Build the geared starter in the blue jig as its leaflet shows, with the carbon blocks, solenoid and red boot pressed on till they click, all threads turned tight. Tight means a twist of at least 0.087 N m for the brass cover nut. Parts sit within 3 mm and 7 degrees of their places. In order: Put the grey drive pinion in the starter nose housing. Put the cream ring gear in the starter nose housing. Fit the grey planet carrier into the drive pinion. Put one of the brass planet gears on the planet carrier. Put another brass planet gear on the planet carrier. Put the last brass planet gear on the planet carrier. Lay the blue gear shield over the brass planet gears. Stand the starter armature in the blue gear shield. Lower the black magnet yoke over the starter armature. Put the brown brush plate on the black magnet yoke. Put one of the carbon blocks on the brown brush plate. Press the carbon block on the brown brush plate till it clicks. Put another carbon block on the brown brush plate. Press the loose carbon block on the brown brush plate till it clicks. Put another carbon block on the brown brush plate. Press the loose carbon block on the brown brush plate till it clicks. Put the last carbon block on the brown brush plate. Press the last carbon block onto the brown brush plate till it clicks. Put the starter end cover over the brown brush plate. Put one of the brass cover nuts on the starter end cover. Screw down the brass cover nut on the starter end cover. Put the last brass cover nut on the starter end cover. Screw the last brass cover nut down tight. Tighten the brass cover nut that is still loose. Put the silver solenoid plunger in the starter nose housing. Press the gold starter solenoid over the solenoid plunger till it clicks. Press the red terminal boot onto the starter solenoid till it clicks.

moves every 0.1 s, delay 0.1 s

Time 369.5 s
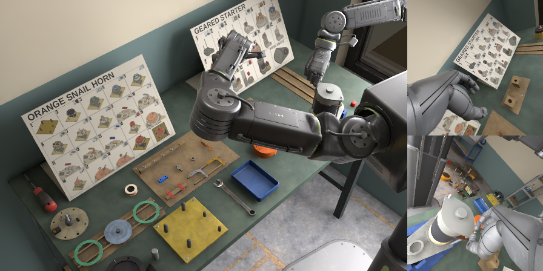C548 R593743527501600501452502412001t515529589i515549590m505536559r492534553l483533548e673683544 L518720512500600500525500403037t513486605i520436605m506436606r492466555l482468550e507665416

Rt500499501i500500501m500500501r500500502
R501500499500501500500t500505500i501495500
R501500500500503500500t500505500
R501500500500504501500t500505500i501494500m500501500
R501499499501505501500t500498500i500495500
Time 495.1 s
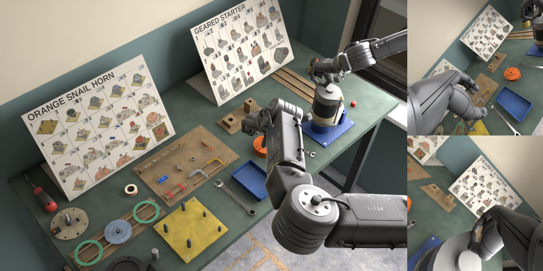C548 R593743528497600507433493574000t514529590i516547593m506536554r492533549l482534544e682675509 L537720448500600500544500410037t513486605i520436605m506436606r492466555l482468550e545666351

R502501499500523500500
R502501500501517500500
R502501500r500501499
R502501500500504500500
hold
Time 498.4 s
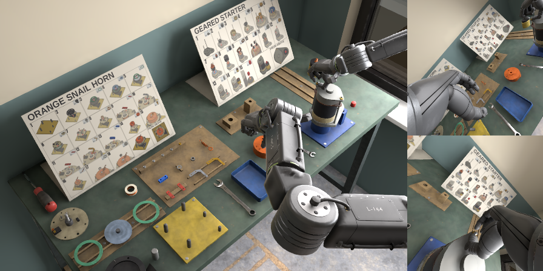C548 R593744527498600507436493577001t517529589i516547588m505537560r492534554l482533549e681675509 L537720448500600500544500410037t513486605i520436605m506436606r492466555l482468550e545666351

Rt497496501i498507504m500500502r500500502l500500502
Rt496495502i498508505m500499503r500500502l500500501
Rt496494502i498509505l500500502
R502500501t496494502m500500502r500500501
Rt498497501i501496500
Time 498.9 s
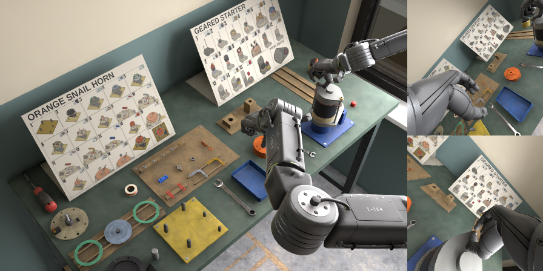C548 R593743527497600507433493573005t515528590i514555593m506536562r492534555l482533549e682675509 L536720448500600500544500410037t513486605i520436605m506436606r492466555l482468550e545666351

Ri501493499
Rt501498500
R502500499i501494499
Ri501494499
hold
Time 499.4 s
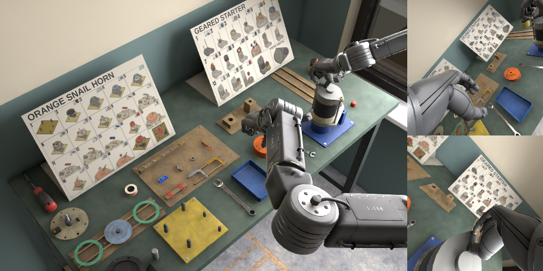C548 R593743528497600507432493573002t514527590i516548592m506536563r492534555l482533550e683675509 L537720448500600500544500410037t513486605i520436605m506436606r492466555l482468550e545666351

Rt501503499i501496497m500500499
Rt502514493i503487491m500500498r500500498l500500499
Rt503523486i504480483m500500497l500500498
Rt503524484i505478481r500500497
Rt504525483i506476479m500500497l501500498
Rt504525482m500500497r500500498l501500498
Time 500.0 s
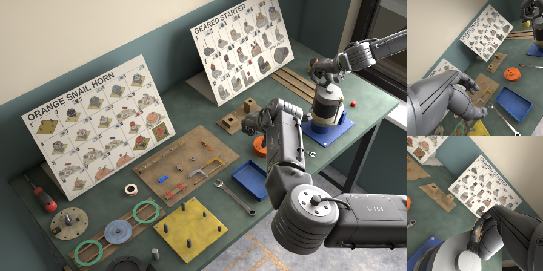C548 R593743528497600507432493573000t515529590i516547592m506537560r492534552l482533548e683675509 L537720448500600500544500410037t513486605i520436605m506436606r492466555l482468550e545666351

Rr500500498
Ri506475478m500500497r499500498l500500498
hold
Rm500500497r500500498l500500498
hold
R501501499500504500500
R501501499500512500500i506475477m500501498r500501499l500501499
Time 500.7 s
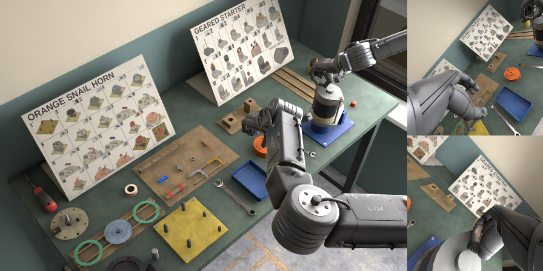C548 R593743528497600507433493574000t515529590i516547593m506537554r492534549l482533544e682675509 L537720448500600500544500410037t513486605i520436605m506436606r492466555l482468550e545666351

R501501499500520500500e483499496
R501501499501524500500
R501501499501521500500
Rr499501499l500501499
R502501500500506500500
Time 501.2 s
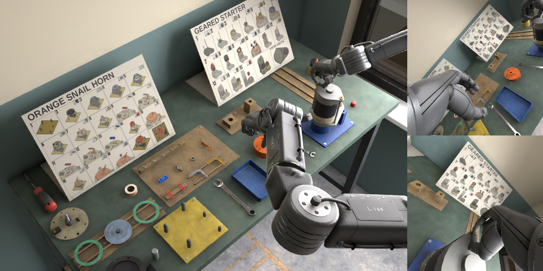C548 R593743527499600508454492589000t512529590i516547593m506538553r492534548l482534544e676675508 L537720447500600500544500410037t513486605i520436605m506436606r492466555l482468550e545666351

R502501500
hold
hold
R502501500500512500500
R502501500500522501500
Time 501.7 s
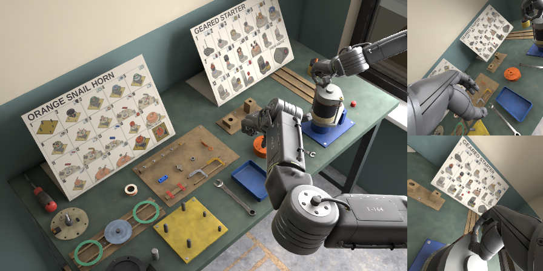C548 R593743527499600508459492591000t512529590i516547593m506538553r491535547l482535543e675675508 L537720448500600500544500410037t513486605i520436605m506436606r492466555l482468550e545666351

R502501499500521501500
hold
hold
hold
hold
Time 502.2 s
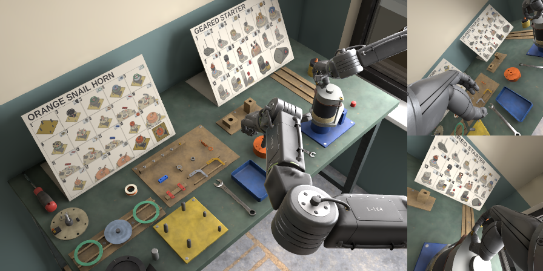C548 R593743527499600508476492597000t511530590i516548593m506538553r491535547l482535543e672676506 L537720448500600500544500410037t513486605i520436605m506436606r492466555l482468550e545666351

R502501500
Rt505514492i503485490
Rt501500500i500499500
Rt500499500i500501500
Rt500498500i500502500
Rt500497500i500503500
R502500500500499500500t500497500i500504500
Rt501494500i499508499m500499504r500499503l500499503
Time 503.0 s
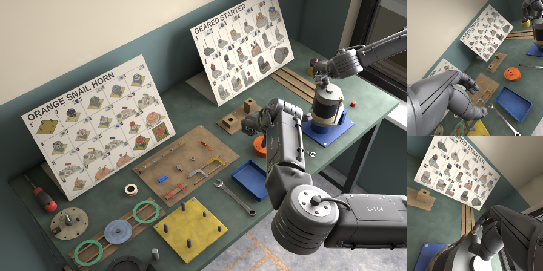C548 R593744527500600508476492597004t511527590i516549593m506538553r491535547l482535543e672676506 L537720448500600500544500410037t513486605i520436605m506436606r492466555l482468550e545666351

Rt503494500i499506499m500500505
Ri499503499m500500505r501498504l501498505
Rt503497501m500500505r500499505l500500503
R501497499t503499501i500499500m500500504e496495498 L499499498
R501487499m500499504l500500501e496484496 L490499492499500502500
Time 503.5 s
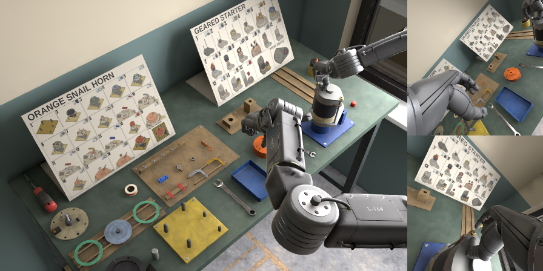C548 R594744528500600508475492597012t514522590i515556592m506537558r492533552l482533547e672676507 L537720448500600500544500410037t513486605i520436605m506436606r492466555l482468550e545666351

R501473499l500500501e499475495 L478499483499501504500e500511487
R504456500t499502500r500500501e506471495 L464499473498501506500e500517479
R509445502500498499500t499503500l500500501e514465495 L453500464497502508500
R523448507500492499500e532465498 L448499460496502509500
R539458513499486499500e550472502 L446499459496502509500t500499500
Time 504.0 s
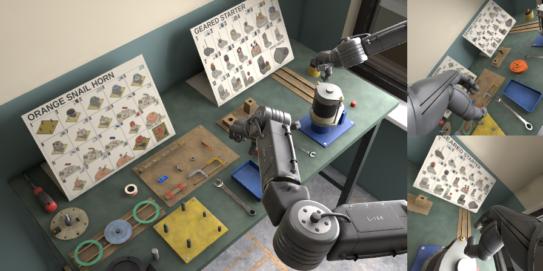C548 R595729528500600508474492596010t515523591i515555592m506536562r491533555l481534549e677663505 L523720438493600497543501409037t513486605i520436605m506436606r492466555l482468550e546672342

R553475518498482499500 L446499460496502509500
R560488521497479499500 L446499461496502510500
R563496522497478499500 L445499461495502510500
R563499522497477499500 L445500460495502510500
R563500521497477499500e572528495 L444500459496502510500
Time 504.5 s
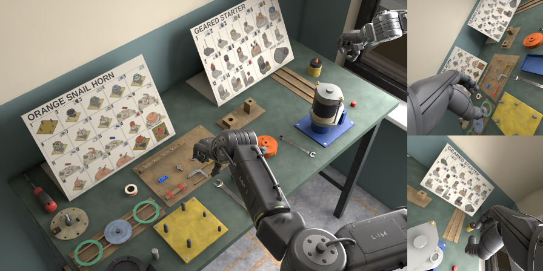C548 R617720536499600505448495585009t515524591i515555592m506536562r491533555l481534549e708663507 L499720421480598492539500408036t513485605i520436605m506436606r492466555l482468550e548677335

R563500521497477499500 L444500459496502510500
R563499522498478498500 L445500459496501510500
R561499521498479498500 L446504461496501509500e498500505
R551499518498481499500 L452517465496501509500e497501507
R539500513498485499500 L460534471497501508500
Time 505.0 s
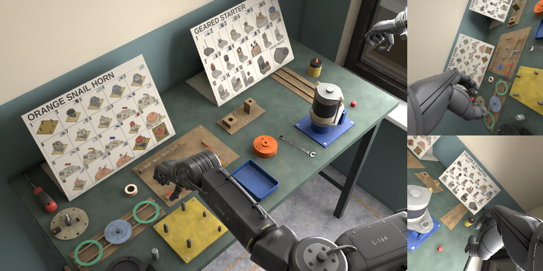C548 R641720544499600502425498566009t515524591i515555592m506536562r491533555l481534549e730673503 L477721405469594488537500407036t513485605i520436605m506436606r492466555l482468550e548679333

R523500508 L474551481
R511500503500496499500 L486562490
L495568497
L500569499
L502570500
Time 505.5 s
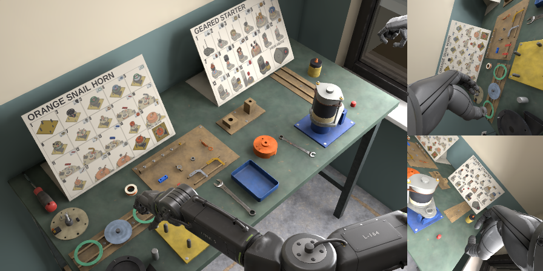C548 R651720548500600500417500556009t515524591i515555592m506536562r491533555l481534549e737677500 L466741397463592485536500407036t513485605i520436605m506436606r492466555l482468550e546683337

L503567500
L502558500
L502545501
L502527501
hold
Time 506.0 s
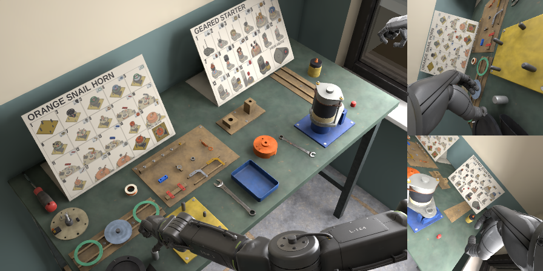C548 R651720548500600500417500556009t515524591i515555592m506536562r491533555l481534549e737677500 L466769397462592485536500407036t513485605i520436605m506436606r492466555l482468550e544694345

L502503500
hold
hold
hold
L503509498
L504518496500501500500
